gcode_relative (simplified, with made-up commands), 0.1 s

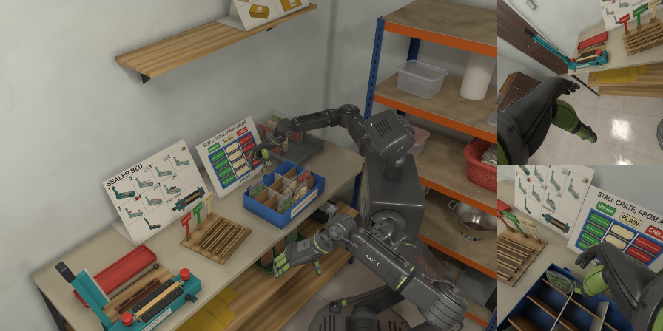R 522 -334 175, 7 43 -90, 93 -36 -11, 34, tips 15 22 124, 24 71 125, 6 71 125, -10 40 66, -21 39 59. L 308 360 344, 0 0 -100, -100 0 0, 96, tips 15 12 123, 21 -106 124, 4 -106 125, -13 -107 122, -28 -104 102. Base. Camera 289 1212 1361, 14 -79 -60, -99 -15 -4

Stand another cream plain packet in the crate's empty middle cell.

T1 G91 G1 X-2.8 Y-18.1 Z-0.1 A-0.8 B0.4 C-3.6 S34.2
T2 G91 G1 X0.0 Y-0.6 Z0.2
